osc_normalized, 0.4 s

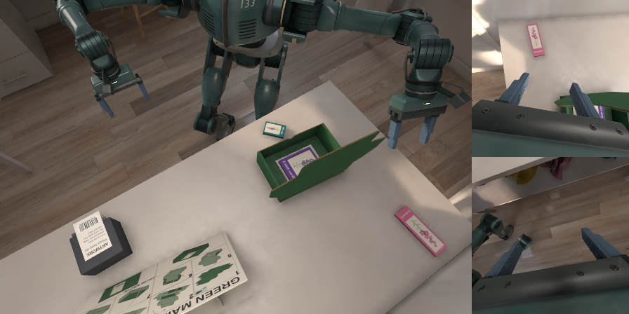R 451 -228 147, 12 13 -98, 73 -69 0, 108. L 391 565 230, 50 25 -83, 47 -89 1, 74. Base. Camera 825 259 836, -39 -15 -91, -30 95 -2

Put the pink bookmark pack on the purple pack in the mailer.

[0.000, 0.000, 0.000, 0.000, 0.000, 0.000, -0.96, 0.371, 0.346, -0.391, 0.019, -0.016, 0.295, -0.35, 0.000, 0.000, 0.000]
